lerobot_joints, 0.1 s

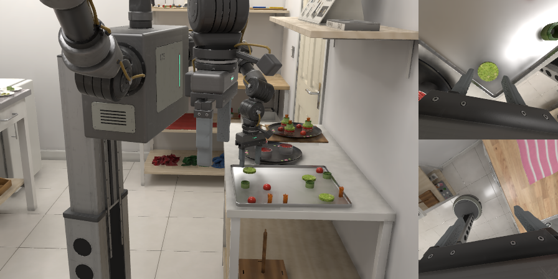R joints -9 131 13 111 -75 38 124, 386 -507 1302, 0 0 -100, 0 -100 0, 110. L joints 80 74 -117 127 -60 -24 93, 298 435 922, 1 0 -100, -70 -72 0, 63. Torso joints 871. Base. Camera 541 -1146 1521, -24 92 -30, 97 25 2
{"right_j1.pos": -9.0, "right_j2.pos": 130.9, "right_j3.pos": 13.2, "right_j4.pos": 110.5, "right_j5.pos": -74.7, "right_j6.pos": 37.8, "right_j7.pos": 124.0, "right_grip.pos": 100, "left_j1.pos": 79.5, "left_j2.pos": 74.2, "left_j3.pos": -116.9, "left_j4.pos": 127.1, "left_j5.pos": -60.4, "left_j6.pos": -24.0, "left_j7.pos": 93.0, "left_grip.pos": 57, "t1.pos": 870.6, "forward.pos": 0.0, "left.pos": 0.0, "turn_left.pos": 0.0}

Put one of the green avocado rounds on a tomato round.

{"right_j1.pos": -9.0, "right_j2.pos": 130.9, "right_j3.pos": 13.2, "right_j4.pos": 110.5, "right_j5.pos": -74.7, "right_j6.pos": 37.8, "right_j7.pos": 124.0, "right_grip.pos": 100, "left_j1.pos": 78.9, "left_j2.pos": 73.9, "left_j3.pos": -117.0, "left_j4.pos": 126.5, "left_j5.pos": -59.6, "left_j6.pos": -24.2, "left_j7.pos": 92.4, "left_grip.pos": 57, "t1.pos": 870.6, "forward.pos": 0.0, "left.pos": 0.0, "turn_left.pos": 0.0}
